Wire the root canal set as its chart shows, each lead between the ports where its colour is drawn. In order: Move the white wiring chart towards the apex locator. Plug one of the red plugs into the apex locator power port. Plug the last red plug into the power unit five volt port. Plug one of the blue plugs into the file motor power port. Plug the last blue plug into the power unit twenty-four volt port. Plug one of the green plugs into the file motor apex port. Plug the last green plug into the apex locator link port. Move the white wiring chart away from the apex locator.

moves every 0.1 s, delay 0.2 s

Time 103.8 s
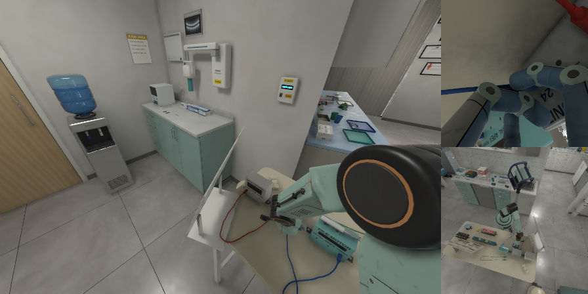C532 R578657342542587527562451561014t500528603i507499627m491500628e554529277

R501491502t500471514i508511504m492510505
R499487500t500480506i500502500m499503500
R497481499t500485504i497499499m503499499
R495475498t500495501i497497498
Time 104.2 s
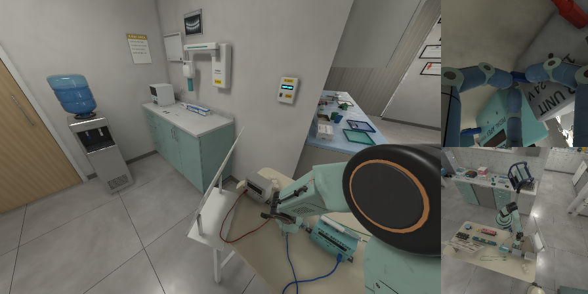C532 R578653342542587527562451561023t500486631i519512634m481511635e554528275

R494469498t500504499i498498499m502498499
R503461500500498500500t500506499
R514453504500497500500
R521448506500496500500
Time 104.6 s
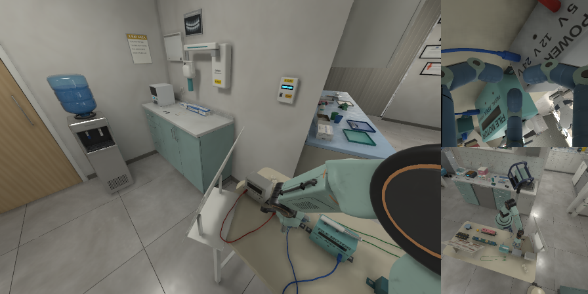C532 R576641342542587528562451561023t500479633i516509633m484509633e554523267

R522446507500495500500
R524447507500494500500
R528449507500492500500
R535454508500487501500
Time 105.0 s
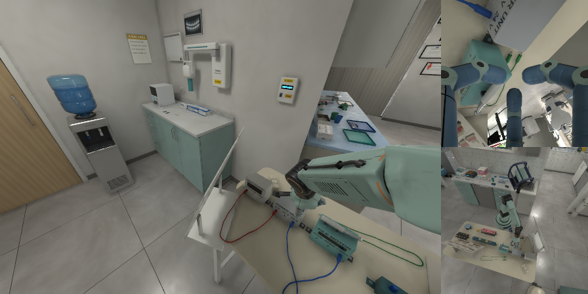C532 R585618344539587531558451565021t500482633i516509633m484509633e556517253

R540461509499482501500
R541474509499478501500
R539488508500477501500
R537499508500476501500
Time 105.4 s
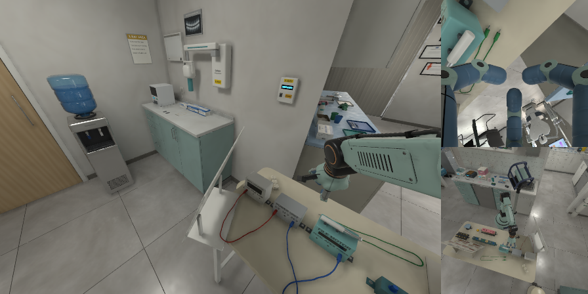C532 R600599348530588538543452577020t500482633i516509633m484509633e558514246

R532508507500476501500
R528516506500476501500
R524521506500476500500
R520525506500476500500
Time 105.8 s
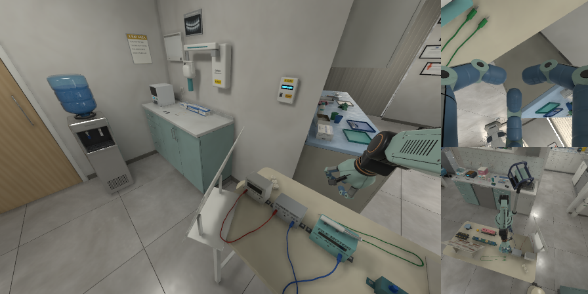C532 R615600351513588546514453587020t500482633i516509633m484509633e563516251

R518530505499476501500
R516533505499476501500
R514536505499476501500
R512538504499476501500
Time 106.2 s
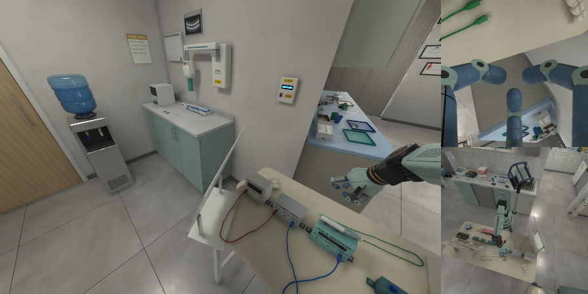C532 R623612354495589546483454587020t500482633i516509633m484509633e574522261

R511539504499476501500
R511540504499476501500
R510541505499477501500
R510540505499477501500
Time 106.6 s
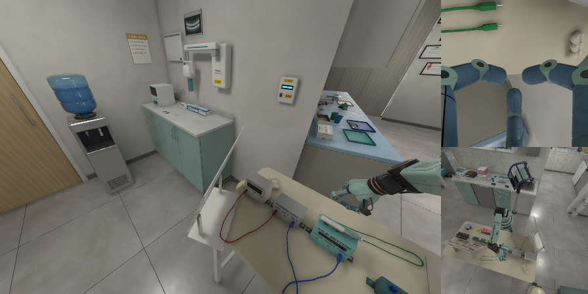C532 R628629355478589539454455576020t500482633i516509633m484509633e587532271

R509537505499479500500
R508532504500482500500
R506525503500486500500
R504517501500490500500
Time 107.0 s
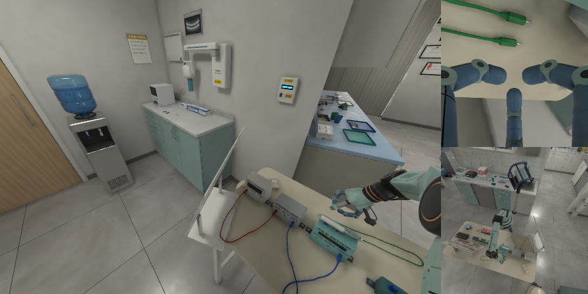C532 R631645357466590528432456558020t500482633i516509633m484509633e599548282

R502511501500494500500
R501505501
hold
R500500500500500500500
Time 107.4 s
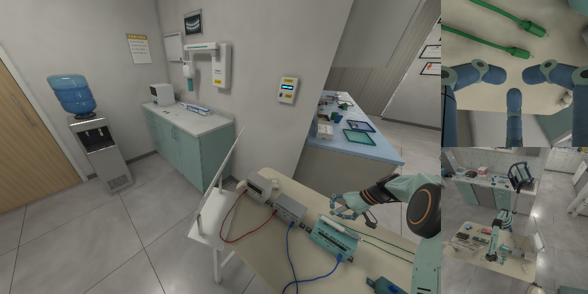C532 R633652358462590524425455548020t500482633i516509633m484509633e603557286

hold
Rt500508502
Rt500508504
Rt500514496
Rt500517490
Rt500517490
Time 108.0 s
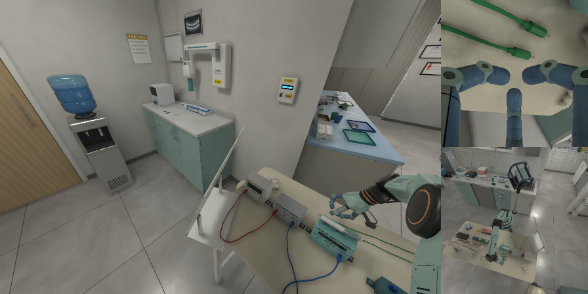C532 R633652358462590524424455548017t500487635i516509633m484509633e604557286

Rt500515488
Rt500514487
Rt500513486
Rt500512486
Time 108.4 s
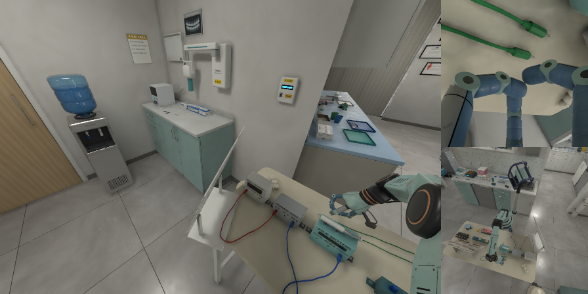C532 R633652358462590524425455548013t500508624i516509633m484509633e604557286

Rt500511487
Rt500507490
hold
hold
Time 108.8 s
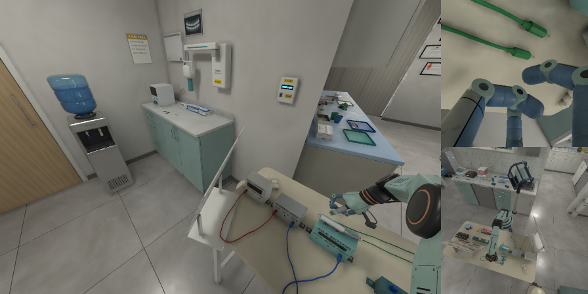C532 R633652358462590524425455548024t500524606i516509633m484509633e604557286

R499508496500499499500
R497517492
R497522492500499500500t500501501
R498521493t500501502
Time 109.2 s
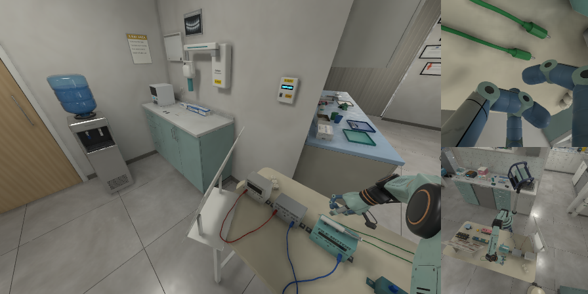C532 R633654357463590523424456548026t500527600i516509633m484509633e604557286

R499515496
R500509499
Rt500499498
Rt500499497
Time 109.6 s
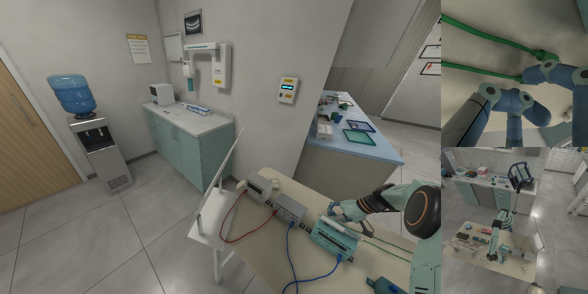C532 R632662354462590523424456547027t500528602i516509633m484509633e604559287

hold
hold
Ri494497501m506497501
Rt500500501i490494493m510494493
Ri489494492m511494492
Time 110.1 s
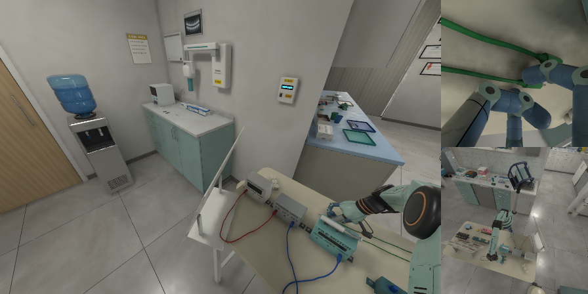C532 R632663354463590523424456547027t500527599i516509633m484509633e605560287

Rt500501502i490494491m510494491
Rt500501502i489497491m511497491
hold
Rt500499498m511499492
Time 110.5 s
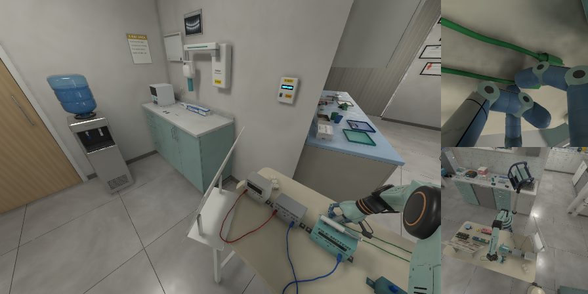C532 R632663354463590523424456547017t500528600i510503629m490503629e605560287

hold
hold
Ri492499501m508499501
Ri491501501m509501501
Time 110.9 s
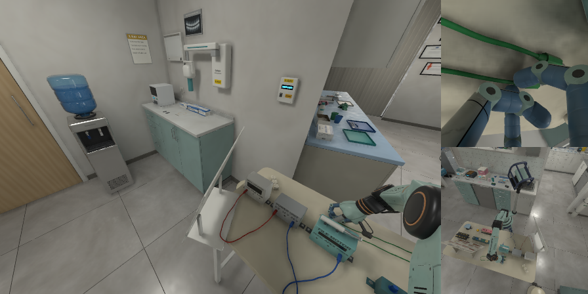C532 R632663354463590523424456547017t500528600i511502629m490502629e605560287

Rt500500501i490502501m509502501
R499501500t500501501i490504500m510503500
Rt500501502i489504501m510502501
Rt500501502m509501500
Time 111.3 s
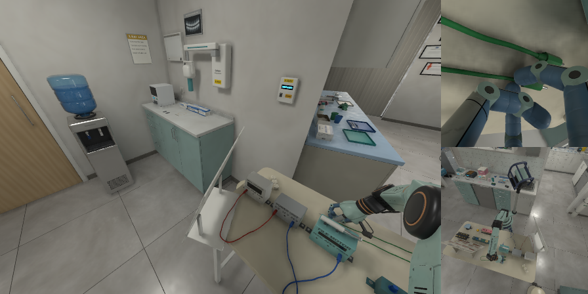C532 R632663355463590523424456547016t500527599i510503634m491503633e605560287

hold
hold
hold
R499502501t500499498i500498501m500498501
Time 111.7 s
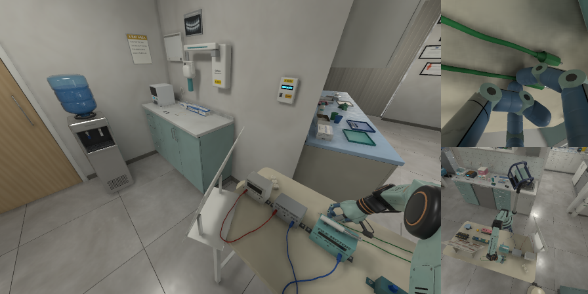C532 R632662354463590523424456547018t500529602i508506638m491506638e605559287

R499499501t500499500i499500500m501500500
R499494501t500498501i502501499m498501499
R499488502t500496503i504503499m496503499
R496485509499500499500t500486512i508505498m492505498
R494486515t500472522i509504497m492504497
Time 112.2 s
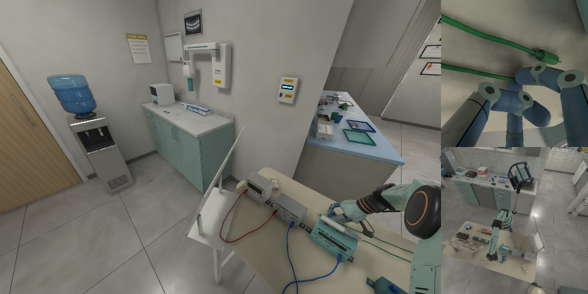C532 R632661354462590523424456547016t500527602i508506638m491506638e604558286

R495490512t500471522i505502497m496502497
R499493505t500474516i502500497m499500497
Rt500482510i500499498m501499498
Rt500489506i499499499
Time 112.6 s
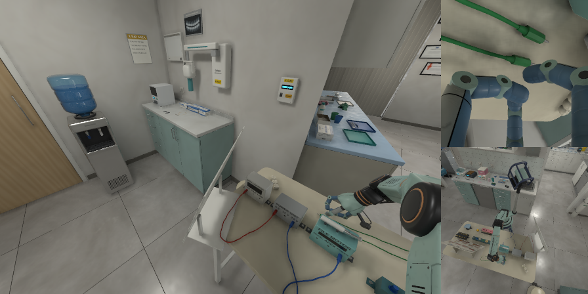C532 R630655359463590522423457548011t500502623i516510635m483510635e602557287

R500500499t500494502
hold
R500500500
Rt500499500
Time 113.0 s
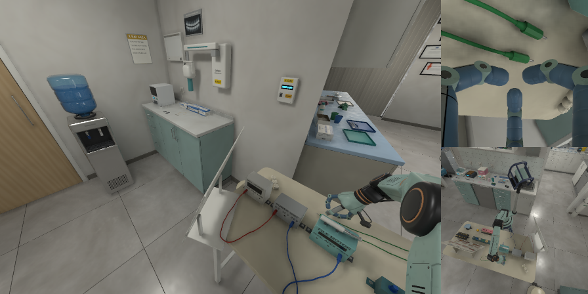C532 R630654359463590522423457547019t500484633i516509633m484509633e602557287

Rt500506504
Rt500507505
Rt500514497
Rt500517490
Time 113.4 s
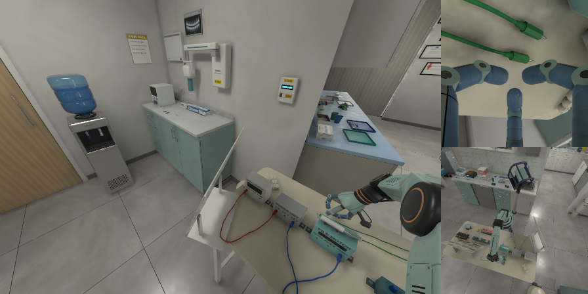C532 R630654359463590522423457547018t500485635i516509633m484509633e602557287

Rt500517490
Rt500516488
Rt500515487
Rt500514486
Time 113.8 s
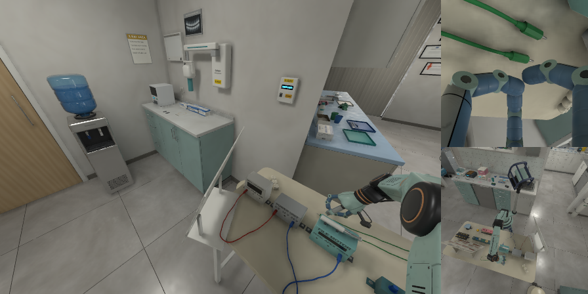C532 R630654359463590522423457547012t500505626i516509633m484509633e602557287

Rt500512485
Rt500511486
Rt500507490
hold
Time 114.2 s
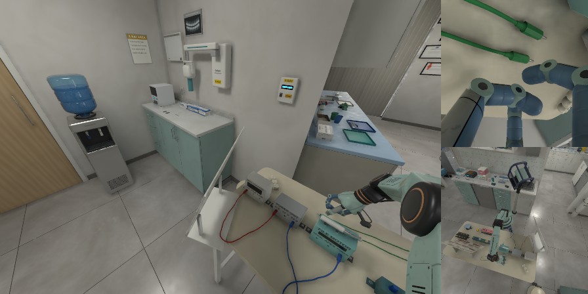C532 R630654359463590522423457547024t500523608i516509633m484509633e602557287

hold
R501507496500498500500t500500501
R501514491501497501500
R502519491501498501500
